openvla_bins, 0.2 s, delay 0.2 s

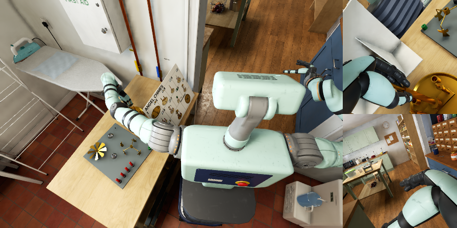R 570 -223 788, -49 -42 76, 82 -52 24, 81, tips 13 -10 103, 18 89 104, 3 90 105. L -285 -59 1105, 6 55 84, -87 -38 31, 6, tips 13 -29 105, 20 -48 105, 6 -48 105. Base. Camera 1871, -6 -55 -83

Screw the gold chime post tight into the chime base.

128 128 128 128 128 128 255 128 128 128 128 128 128 128 128 128 128 129 128 124 84 60 42 128 130 128 128 126 128 128 126 128 128 128 128
